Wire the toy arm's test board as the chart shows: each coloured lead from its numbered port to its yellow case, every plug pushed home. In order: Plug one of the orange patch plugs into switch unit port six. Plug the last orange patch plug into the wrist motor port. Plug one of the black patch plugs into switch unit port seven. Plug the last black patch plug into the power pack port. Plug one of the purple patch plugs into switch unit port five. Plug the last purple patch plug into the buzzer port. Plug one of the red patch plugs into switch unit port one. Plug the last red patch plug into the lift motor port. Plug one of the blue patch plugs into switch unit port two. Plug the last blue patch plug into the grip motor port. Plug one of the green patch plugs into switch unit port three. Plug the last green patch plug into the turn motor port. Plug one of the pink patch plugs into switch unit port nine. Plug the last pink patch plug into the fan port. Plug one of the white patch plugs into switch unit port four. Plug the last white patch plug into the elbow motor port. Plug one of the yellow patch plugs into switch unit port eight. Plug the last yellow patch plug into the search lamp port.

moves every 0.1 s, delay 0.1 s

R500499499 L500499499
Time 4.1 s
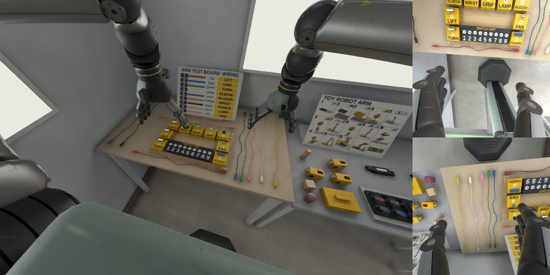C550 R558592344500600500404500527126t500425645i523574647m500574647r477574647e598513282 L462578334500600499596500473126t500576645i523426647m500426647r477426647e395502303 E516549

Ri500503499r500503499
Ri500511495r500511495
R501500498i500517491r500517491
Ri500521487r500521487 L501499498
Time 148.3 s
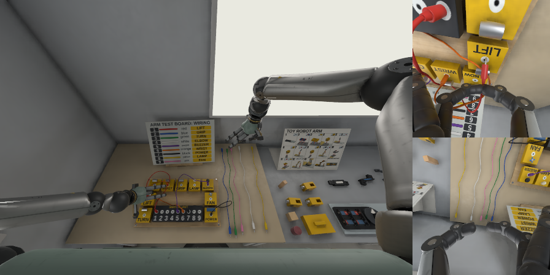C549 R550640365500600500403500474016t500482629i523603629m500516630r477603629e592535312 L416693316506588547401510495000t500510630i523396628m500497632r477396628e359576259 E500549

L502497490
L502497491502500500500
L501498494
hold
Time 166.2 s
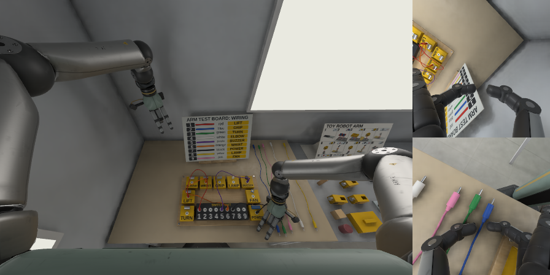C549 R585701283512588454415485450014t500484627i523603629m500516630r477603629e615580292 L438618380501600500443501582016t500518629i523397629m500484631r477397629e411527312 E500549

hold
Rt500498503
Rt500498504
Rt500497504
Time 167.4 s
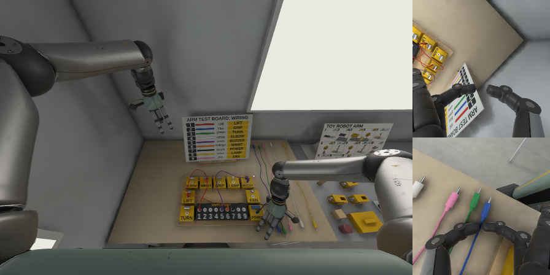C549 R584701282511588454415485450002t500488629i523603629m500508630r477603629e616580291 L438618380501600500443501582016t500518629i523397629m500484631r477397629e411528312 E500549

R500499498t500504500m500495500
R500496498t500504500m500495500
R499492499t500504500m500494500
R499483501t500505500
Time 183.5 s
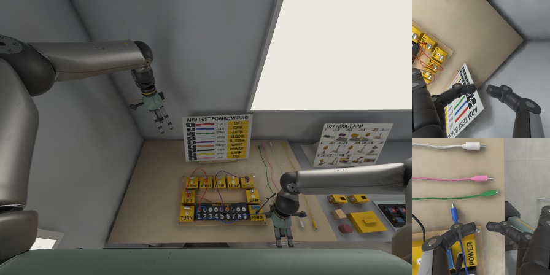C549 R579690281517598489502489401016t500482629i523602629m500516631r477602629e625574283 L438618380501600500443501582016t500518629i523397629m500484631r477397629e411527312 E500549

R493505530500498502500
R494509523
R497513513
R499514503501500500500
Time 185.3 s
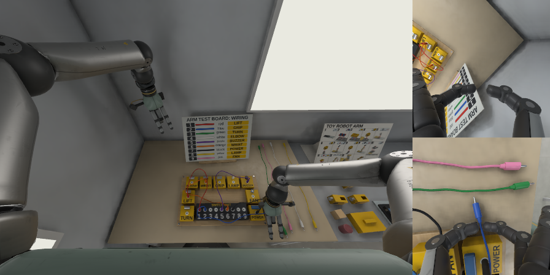C549 R576698293514598490504489401004t500487629i523602629m500509631r477602629e620578288 L438618380501600500443501582016t500518629i523397629m500484631r477397629e411527312 E500549

Rt500504500m500495500
Rt500505499m500494499
R500498499t500505499m500494499
R500494499t500501498m500497498
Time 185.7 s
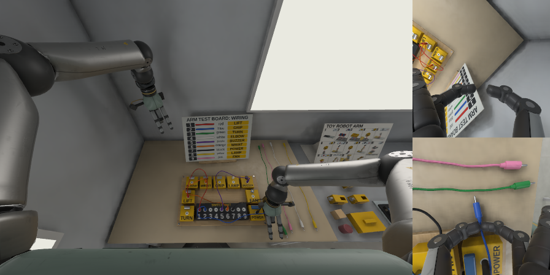C549 R576698293514598490504489401000t500490630i523602629m500506632r477602629e620578288 L438618380501600500443501582016t500518629i523397629m500484631r477397629e411527312 E500549

R500490500t500507495i500497502m500488492r500497502
R499483499t500512491i500494505m500481486r500494505
R498475499t500510494i500494505m500486491r500494505e504486501
R497472499t500509494i500494505r500494505e505484501
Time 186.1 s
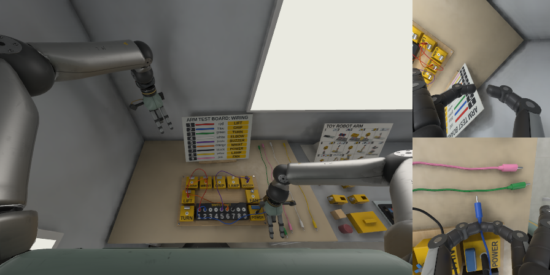C549 R576694293514598490504489401000t500491630i523600631m500505631r477600631e621576287 L438618380501600500443501582016t500518629i523397629m500484631r477397629e411527312 E500549

R497473498i500494505r500494505e505486500
R498478499i500493505r500493505e502489501
R499485499i500493504m500486491r500493504
R499493499i500494504r500494504
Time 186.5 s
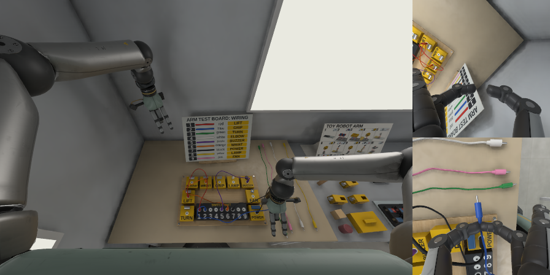C549 R575683293514598490504489401000t500491630i523593637m500505631r477593637e623570287 L438618380501600500443501582016t500518629i523397629m500484631r477397629e411527312 E500549

Rt500510494i500494504m500485490r500494504
Ri500493504r500493504
Rt500510493i500496502m500484489r500496502
Ri500508495r500508495
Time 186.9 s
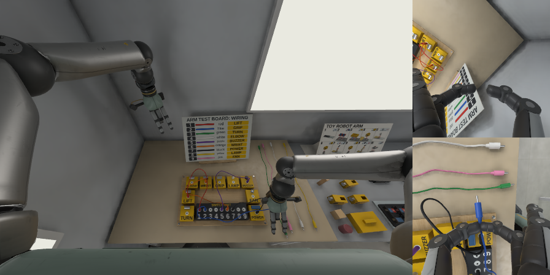C549 R575682293514598490504489401000t500491630i523585642m500505631r477585642e623569287 L438618380501600500443501582016t500518629i523397629m500484631r477397629e411527312 E500549

Ri500514491r500514491
Ri500513491r500513491
Ri500509493r500509493
Ri500508493r500508493
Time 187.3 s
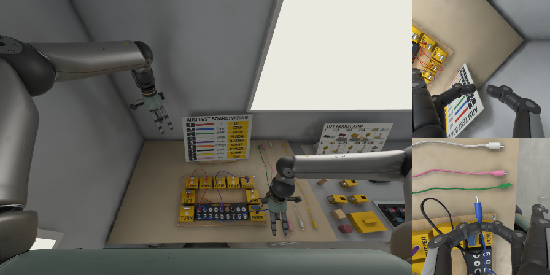C549 R575682293514598490504489401000t500491630i523594636m500505631r477594636e623569287 L438618380501600500443501582016t500518629i523397629m500484631r477397629e411527312 E500549

Ri500507494r500507494
hold
hold
hold
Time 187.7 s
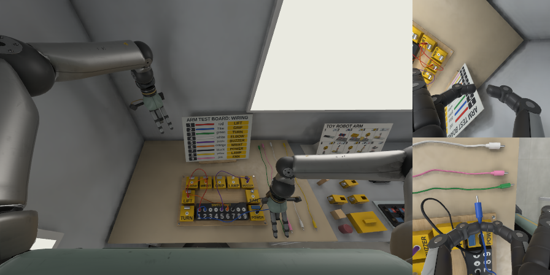C549 R575682293514598490504489401000t500491630i523604628m500505631r477604628e623569287 L438618380501600500443501582016t500518629i523397629m500484631r477397629e411527312 E500549

hold
R500479500500499505500
R501457501499498510500
R502444501498497517500
R502439501498496524500
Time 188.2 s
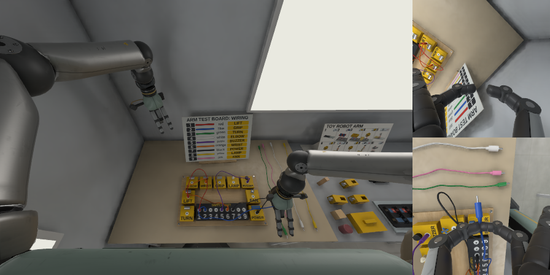C549 R575670293505599489507489401000t500491630i523604628m500505631r477604628e629564280 L438618380501600500443501582016t500518629i523397629m500484631r477397629e411527312 E500549

R500435502499495528500
R497435503499494528500
R493436504500495528500
R489437505500495528500
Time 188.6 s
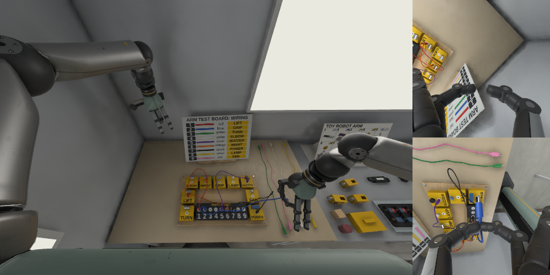C549 R574643295467594487519492402000t500491630i523604628m500504631r477604628e641555253 L437618380501600500443501582016t500518629i523397629m500484631r477397629e410527312 E500549

R485439506500495526500
R482441511501496523500
R483452525501498515500
R486466539500499507500
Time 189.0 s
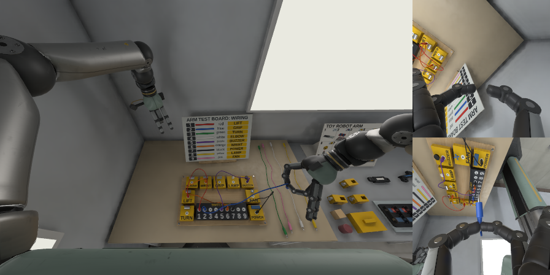C549 R567618299438577485525502403000t500491630i523604628m500504631r477604628e643554241 L437618380501600500443501582016t500518629i523397629m500484631r477397629e411528312 E500549

R491484546e491490547
R495501545e490490544
R498513542500497499500
R498522540500493498500
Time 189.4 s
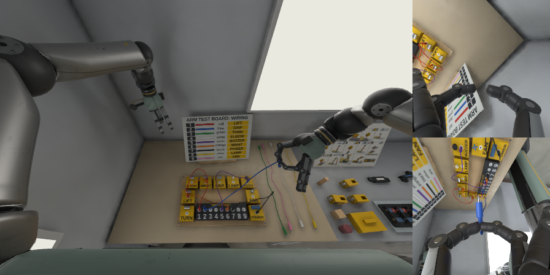C549 R564613318436575483527502404000t500491630i523604628m500504631r477604628e640550257 L438618380501600500443501582016t500518629i523397629m500484631r477397629e411527312 E500549

R493536532500490497500
R486548523500488496500
R480554506500488496500
R475556490500487497500e477515534
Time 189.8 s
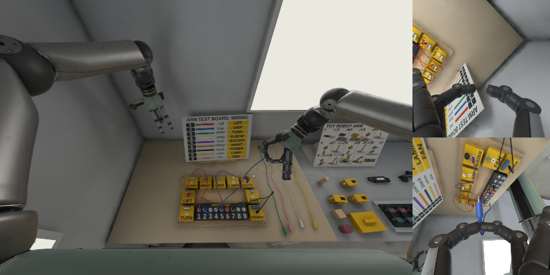C549 R560630330443577473542499409000t500491629i523604628m500504631r477604628e630550279 L438618380501600500443501582016t500518629i523397629m500484631r477397629e410527312 E500549

R470553482499487497500
R464547482499487498500
R453538487499487498500
R444527494498487499500
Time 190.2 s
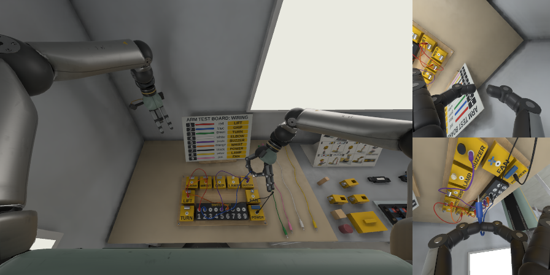C549 R547652324452578460559496420000t500491629i523604628m500504631r477604628e619557294 L437617380501600500443501582016t500518629i523397629m500484631r477397629e410527312 E500549

R438517500498487499500
R438514503498487499500
R447525506498488500500
R460539508498490500500
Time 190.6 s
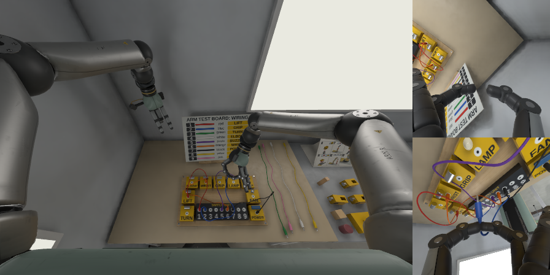C549 R521661324462577449574492433000t500491629i523604628m500504631r477604628e596564310 L438618380501600500443501582016t500518629i523397629m500484631r477397629e411527311 E500549

R476544508499494500500
R490539507
R499524503
R501507500
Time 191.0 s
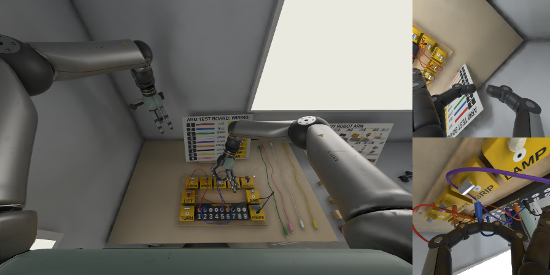C549 R513678327466575444579491439000t500491629i523604628m500504631r477604628e573575316 L438618380501600500443501582016t500518629i523397629m500484631r477397629e411527311 E500549

hold
hold
hold
hold
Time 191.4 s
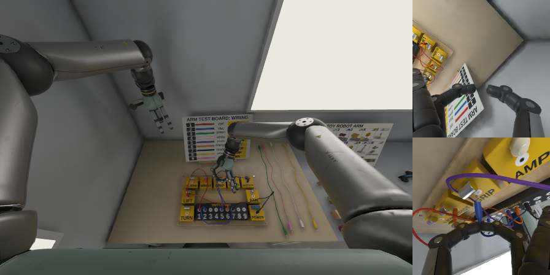C549 R512679328466576445579491439000t500491629i523604628m500504631r477604628e571576316 L438618380501600500443501582016t500518629i523397629m500484631r477397629e411527311 E500549

hold
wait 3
R501500498
hold
hold
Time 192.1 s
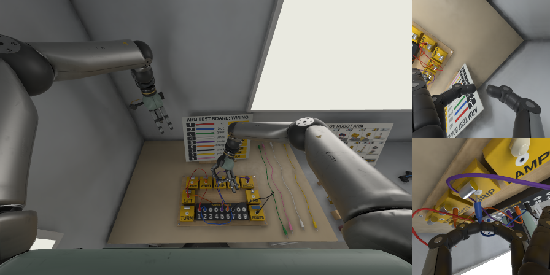C549 R513679328466576445579491439000t500491629i523604628m500504631r477604628e572576316 L438618380501600500443501582016t500518629i523397629m500484631r477397629e411527311 E500549

R501499498
hold
hold
hold
R500499497503501494500
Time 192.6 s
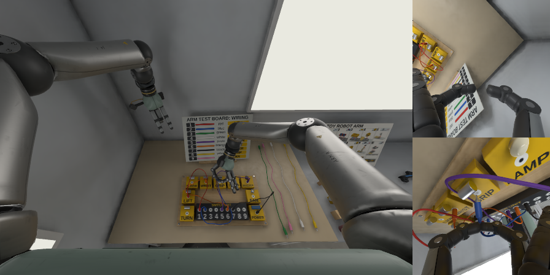C549 R513679327466576445579491439000t500491629i523604628m500504631r477604628e572576316 L438618380501600500443501582016t500518629i523397629m500484631r477397629e411527311 E500549

R499499496506502489500
R499500497505501492500
R499503498
R498505496
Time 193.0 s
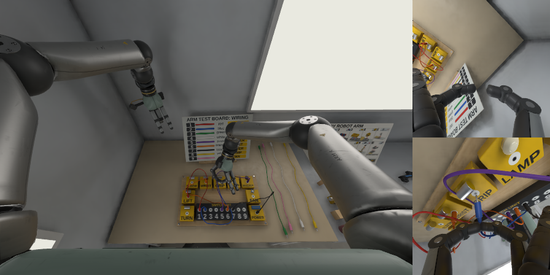C549 R513680327473582450577487437000t500491629i523604628m500504631r477604628e573574316 L438618380501600500443501582016t500518629i523397629m500484631r477397629e411527311 E500549

R497505494
R496506494
R497506494
R500503497501500500500
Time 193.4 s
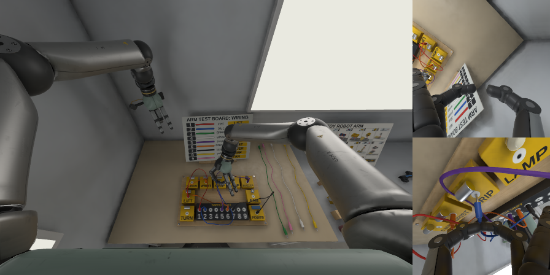C549 R511682325473582450577487437000t500491629i523604628m500504631r477604628e572576316 L438618380501600500443501582016t500518629i523397629m500484631r477397629e411527311 E500549

R503500501
R505497504500501500500
R507496506500503500500
R508497507499508501500
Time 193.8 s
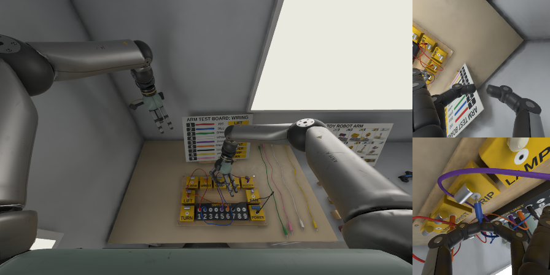C549 R512683326473582450576487437000t500491629i523604628m500504631r477604628e572576316 L438618380501600500443501582016t500518629i523397629m500484631r477397629e411527312 E500549

R508498506498511502500
R506500503499508501500
hold
R500501498500501500500
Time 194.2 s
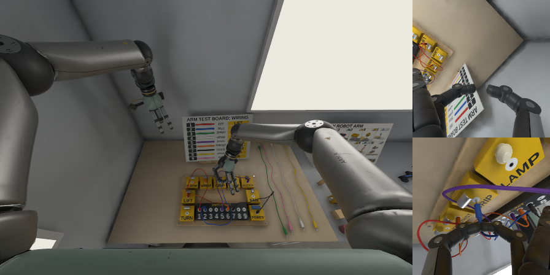C549 R514682329466581453569487429000t500491629i523604628m500504631r477604628e578577315 L438618380501600500443501582016t500518629i523397629m500484631r477397629e411527312 E500549

hold
hold
R501500499
R502500499500503501500
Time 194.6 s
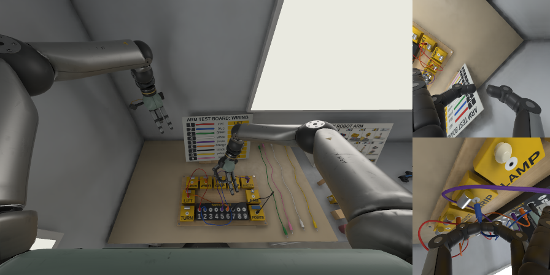C549 R514682329466581453568487428000t500491629i523604628m500504631r477604628e578577315 L438618380501600500443501582016t500518629i523397629m500484631r477397629e411527312 E500549

R503501500498517503500
R506502502497530505500
R508505502498523504500
R506508500499509501500
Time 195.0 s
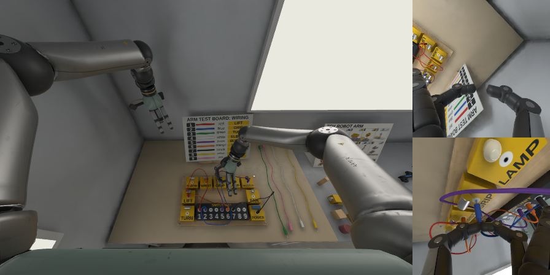C549 R515682330452579460551488415000t500491629i523604628m500504631r477604628e590581309 L438618380501600500443501582016t500518629i523397629m500484631r477397629e411527311 E500549

R501509499500502500500
R501510498
R501511497
R501510496
